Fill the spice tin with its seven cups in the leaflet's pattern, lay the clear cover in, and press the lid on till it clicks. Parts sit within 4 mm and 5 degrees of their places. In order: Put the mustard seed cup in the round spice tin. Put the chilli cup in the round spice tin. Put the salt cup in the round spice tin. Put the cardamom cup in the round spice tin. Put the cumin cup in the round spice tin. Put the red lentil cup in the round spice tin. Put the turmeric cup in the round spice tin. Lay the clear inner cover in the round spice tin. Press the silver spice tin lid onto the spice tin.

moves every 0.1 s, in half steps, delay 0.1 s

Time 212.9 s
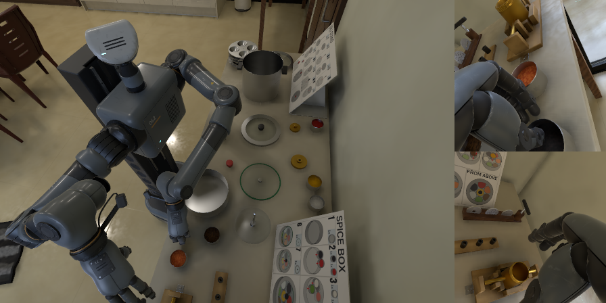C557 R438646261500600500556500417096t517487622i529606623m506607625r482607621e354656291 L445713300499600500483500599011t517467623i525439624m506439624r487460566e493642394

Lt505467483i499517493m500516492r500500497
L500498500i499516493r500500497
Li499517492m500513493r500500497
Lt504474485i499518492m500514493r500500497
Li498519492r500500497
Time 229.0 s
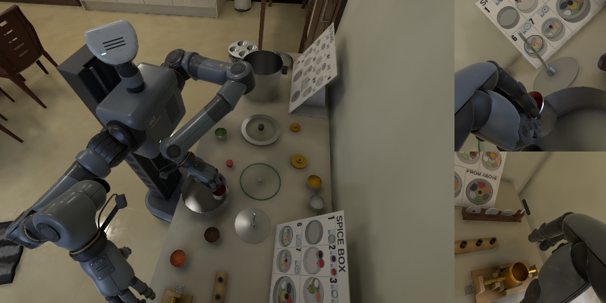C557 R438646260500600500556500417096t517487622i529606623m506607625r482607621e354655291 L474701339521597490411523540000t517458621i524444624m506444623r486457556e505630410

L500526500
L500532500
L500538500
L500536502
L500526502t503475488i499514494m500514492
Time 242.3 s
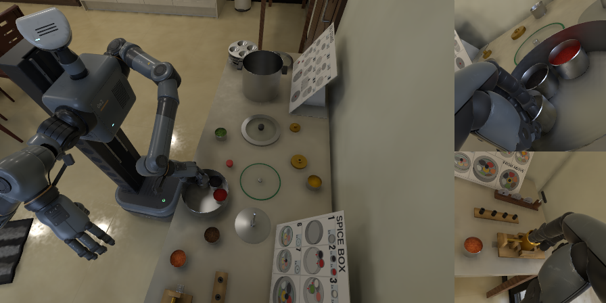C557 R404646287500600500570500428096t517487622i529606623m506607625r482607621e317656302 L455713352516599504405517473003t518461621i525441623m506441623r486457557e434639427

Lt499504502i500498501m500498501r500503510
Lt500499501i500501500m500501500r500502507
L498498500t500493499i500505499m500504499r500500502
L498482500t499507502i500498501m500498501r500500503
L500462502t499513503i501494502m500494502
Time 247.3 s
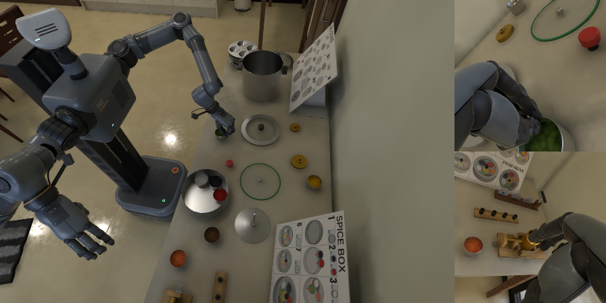C557 R404646287500600500570500428096t517487622i529606623m506607625r482607621e317656302 L487714414501600500409501541000t516457622i524447624m506447623r487460561e443632505

hold
Lr500499498
L501502504
L501498504
L500488502r500499498
L500472500
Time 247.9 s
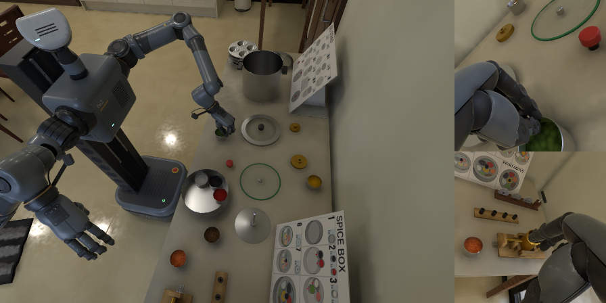C557 R404646287500600500570500428096t517487622i529606623m506607625r482607621e317656302 L487714414500600500409500541000t516457622i524447624m506447623r487459558e442632505

L498446500
L498428498
L495426493
L493434483e495470495
L486454464500502500500e505476479
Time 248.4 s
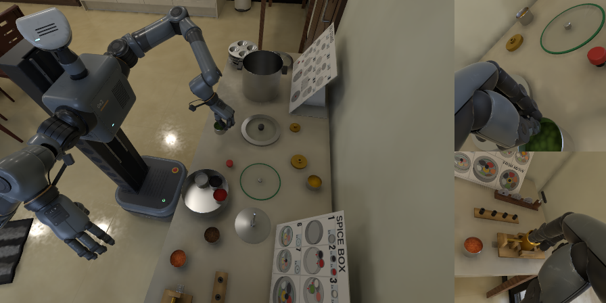C557 R404646287500600500570500428096t517487622i529606623m506607625r482607621e317656302 L487700414501600500409501541000t516457622i524447624m506448623r486458556e440627507

L477474443500504500500e516486459
L468488422500504500500
L464492408500506500500
L460494401500506500500t507467481i498522489r500499500
L460494399500506500500
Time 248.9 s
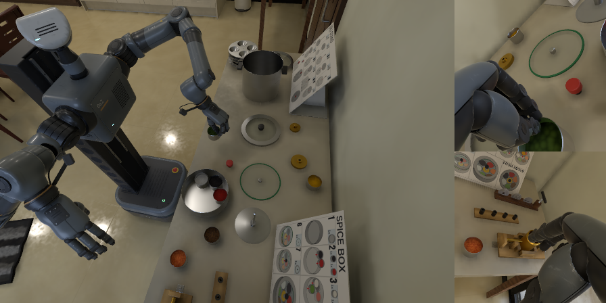C557 R404646287500600500570500428096t517487622i529606623m506607625r482607621e317656302 L480692397501600500410501544000t516457622i524447624m506448623r486458556e445623495

L460494399500506498500
L460494401500506498500
L458494401
L458496401498504500500
L458500401498506498500
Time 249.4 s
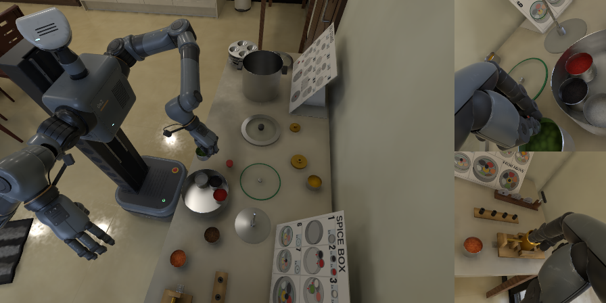C557 R404646287500600500570500428096t517487622i529606623m506607625r482607621e317656302 L469691370501600500412501548000t516457622i524447625m506448623r486457556e448624470

L461504403498506498500
L466508412498506498500
L470514426
L478516447500504500500
L486516464
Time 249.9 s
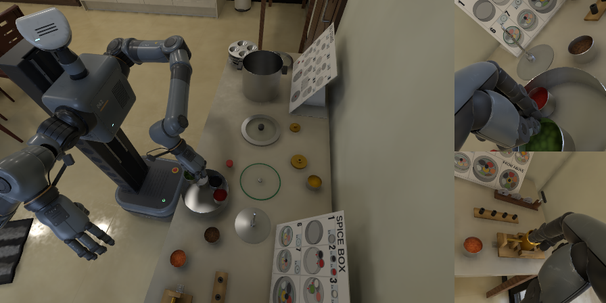C557 R404646287500600500570500428096t517487622i529606623m506607625r482607621e317656302 L459693345502600500415502552000t516457622i524447625m506448623r486457556e444627447

L493510481
L497504496498500498500
hold
hold
hold
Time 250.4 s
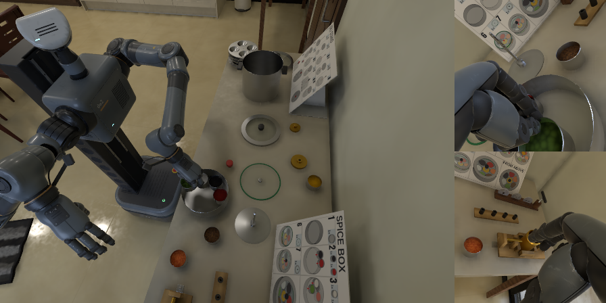C557 R404646287500600500570500428096t517487622i529606623m506607625r482607621e317656302 L457695340502600499415502553000t516457622i524447625m506448623r486457556e442629442

hold
L500504500496500499500
L500512500491500497500
L500522502
L500528502
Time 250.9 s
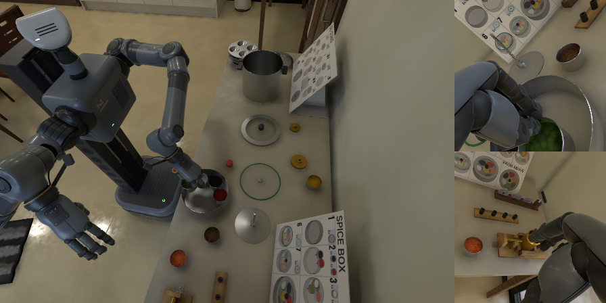C557 R404646287500600500570500428096t517487622i529606623m506607625r482607621e317656302 L457697340503600496415505553000t516457622i524447625m506448623r486457556e442629443

L498528500
L498524500
L500524500
L500526500
L500530500
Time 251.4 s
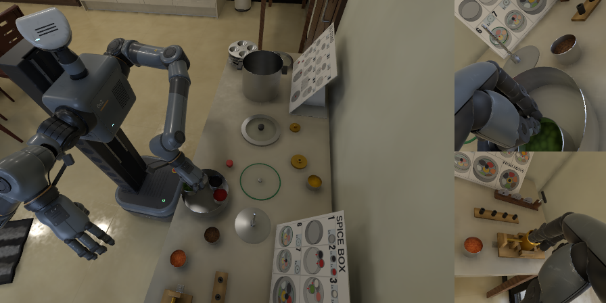C557 R404646287500600500570500428096t517487622i529606623m506607625r482607621e317656302 L457704340503600495415505553000t516457622i524447625m506448623r486457556e443632442

L500536502i498523488
L500532502
L500524500t505475487i499517491m500513492
L500514500t502491497i500506498m500505498
L500508500t500501500i500499500m500499500
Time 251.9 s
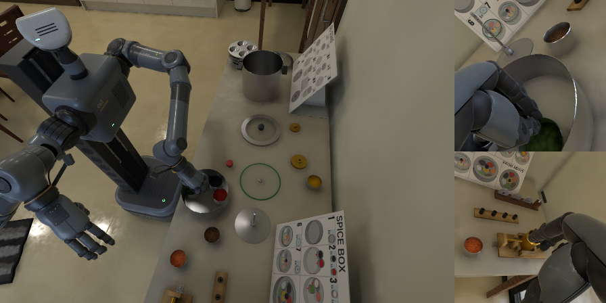C557 R404646287500600500570500428096t517487622i529606623m506607625r482607621e317656302 L457712340503600495415505553000t516458622i524447624m506448623r486457556e443636441

Lt500501500i500499500
Lt500501500i500498500m500498500
Lt500502500i500498500m500498500
Lt500506500i501493500m500494500r500501502
Lt500509501m500494500r500501505
Lt500510502i500496500r500501505
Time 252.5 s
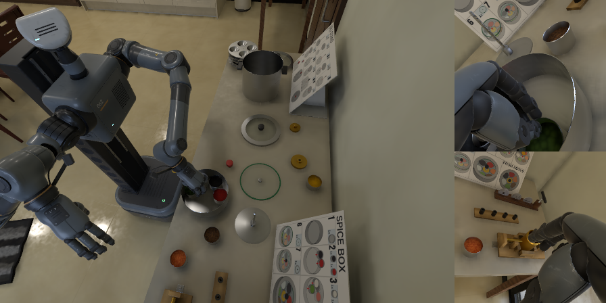C557 R404646287500600500570500428096t517487622i529606623m506607625r482607621e317656302 L457713340503600495415505553001t516461622i524442625m506443624r486457557e442636441

Lt500510502m500498501r500501505
Lt500510502r500501505
Lt500509502r500501504
Lt500508502r500501503
hold
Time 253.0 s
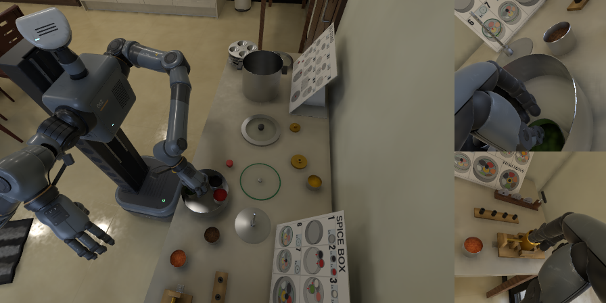C557 R404646287500600500570500428096t517487622i529606623m506607625r482607621e317656302 L457712340503600495415505553013t517468623i525438625m506439625r487459565e442636441

hold
L498490502
L498472502t499508501i500497500m500497500
L500450500t499502500
L498440500t500497499i500498500
L498442500t500495499
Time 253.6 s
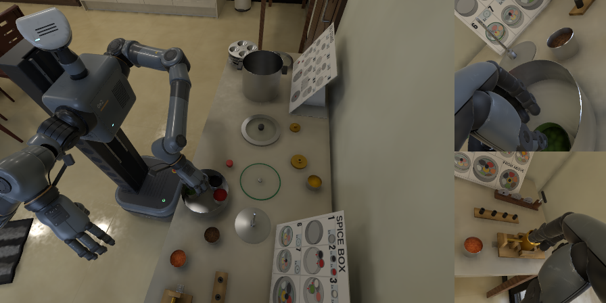C557 R404646287500600500570500428096t517487622i529606623m506607625r482607621e317656302 L457707340503600495415505553023t517476625i525436625m506437625r487460566e443633442

L498456500
L500476500
Lt500499500
L500500500
hold
L500500502 B501500498
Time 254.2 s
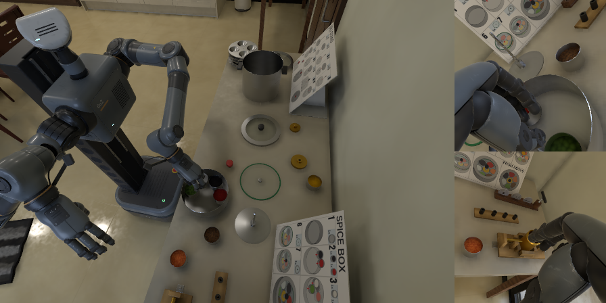C557 R404646287500600500570500428096t517487622i529606623m506607625r482607621e317656302 L457697340503600495415505553018t517471624i525436625m506436625r487460566e442629443

B508500490
R502500500 B522500475
L504502497500500500500 B537499458
R509504495 B548497444
L503506493 B555497437
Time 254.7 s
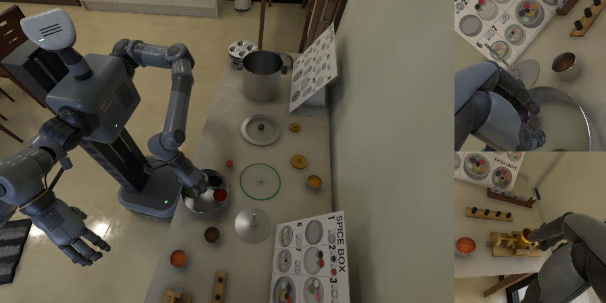C557 R403646282501600500565499424096t517487622i529606623m506607625r482607621e318656302 L459696332504600495419506558018t517471624i525436625m506436625r487460566e452629435

R497502496 B556496438
B552497442
B544497450
B533498465
R499498504 B518499483
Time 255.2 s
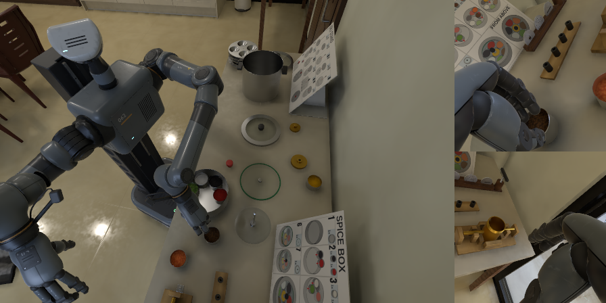C557 R398647263500600500547500412096t517487622i529606623m506607625r482607621e318656303 L463698299502600495434505575018t517471624i525436625m506436625r487460566e478629402

R499496506 L499496506
L499494508
hold
hold
hold
